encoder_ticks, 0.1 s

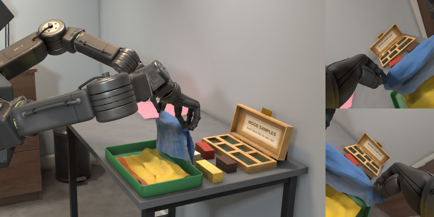R joints 118 47 -112 102 -112 61 -114, 608 -206 969, 14 -1 -99, 99 -5 14, 0, tips 13 29 104, 18 39 105, 4 37 105, -11 38 102, -24 40 91. L joints 118 11 -114 84 75 -60 78, 618 -22 970, 13 -1 -99, -99 5 -13, 0, tips 14 -30 104, 18 -40 105, 4 -39 101, -10 -38 102, -24 -86 87. Torso joints 592. Base. Camera -91 -1309 1412, 46 84 -29, 88 -48 2
3390,2586,768,3208,769,2745,746,0,13,29,104,18,39,105,4,37,105,-11,38,102,-24,40,91,3391,2176,752,3007,2899,1366,2938,0,14,-30,104,18,-40,105,4,-39,101,-10,-38,102,-24,-86,87,592,0,0,2048

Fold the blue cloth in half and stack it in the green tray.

3385,2613,757,3274,702,2744,806,0,17,62,86,15,20,94,5,28,99,-10,39,102,-24,40,91,3395,2191,736,3077,2836,1368,3018,0,18,-64,85,14,-20,94,4,-39,101,-10,-38,102,-24,-86,87,592,0,0,2048
